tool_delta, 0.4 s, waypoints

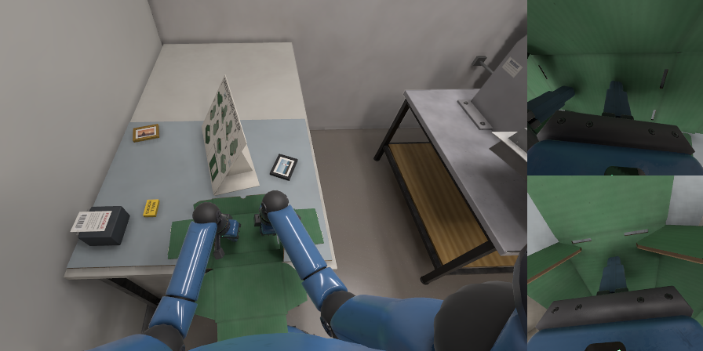R 0 845 387, -14 99 8, 10 10 -99, 0. L -104 845 360, 24 96 12, -96 22 16, 0. Base. Camera 871, 0 80 60, 100 0 0

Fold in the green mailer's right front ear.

R502499511499499500501 L499517471501500524501 B500500500
